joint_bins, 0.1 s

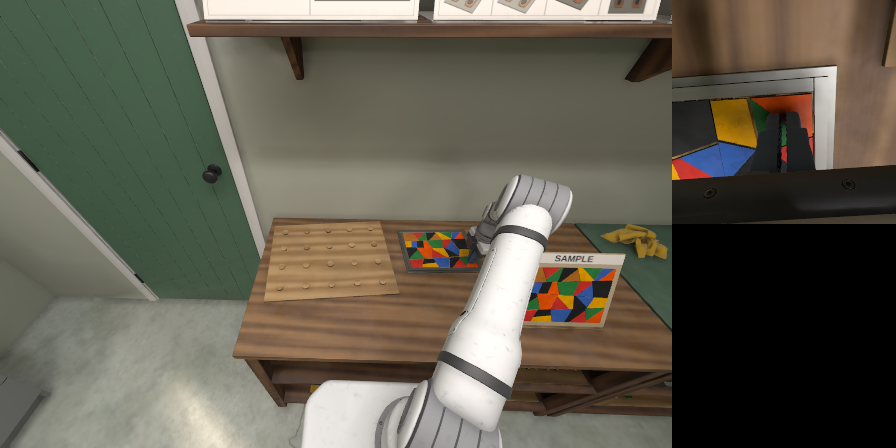R joints 31 61 75 0 44 56, 620 -336 802, 0 0 -100, -100 -5 0, 4. Torso joints 533. Base. Camera 6 150 1568, 72 2 -70, 3 -100 0

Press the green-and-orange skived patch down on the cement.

128 130 126 128 129 128 17 128 128 128 128
